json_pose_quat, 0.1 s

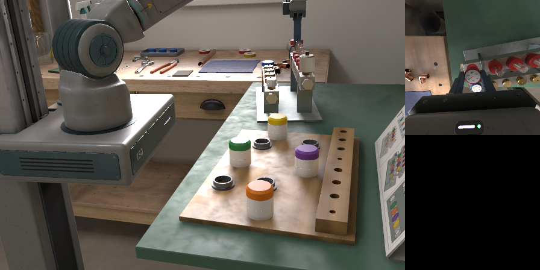R 477 576 167, 0 0 -100, 1 -100 0, 37. Base. Camera 483 -825 397, -21 91 -36, 98 21 -6
{"arm": {"position": [0.477, 0.576, 0.167], "rotation": [0.002, -1.000, -0.006, 0.001], "gripper": 0.037}, "base": [0.000, 0.000, 0.000]}

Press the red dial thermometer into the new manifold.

{"arm": {"position": [0.477, 0.576, 0.168], "gripper": 0.027}}
